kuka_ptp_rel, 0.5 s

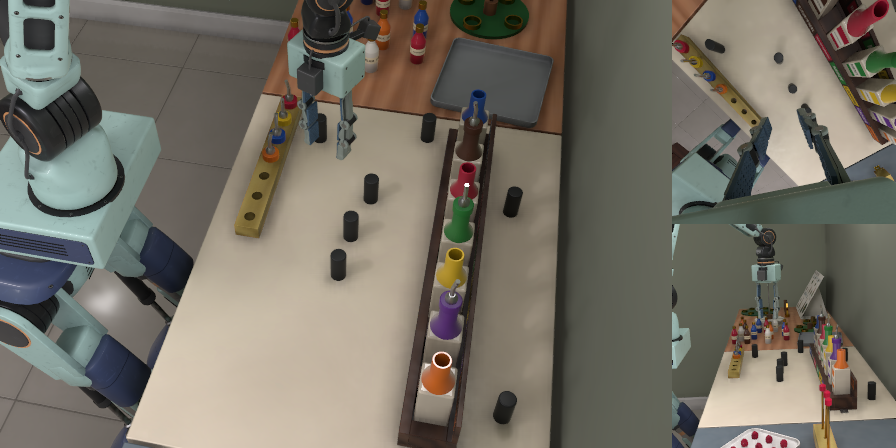R joints 24 11 46 115 -10 58 -41, 409 121 1024, 0 0 -100, 93 -38 0, 48. Torso joints 340. Base. Camera 606 -750 1903, -13 62 -77, 98 20 0

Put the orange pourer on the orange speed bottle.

PTP_REL {A1 -12.09, A2 0.35, A3 3.10, A4 10.17, A5 -2.25, A6 -9.75, A7 17.96}
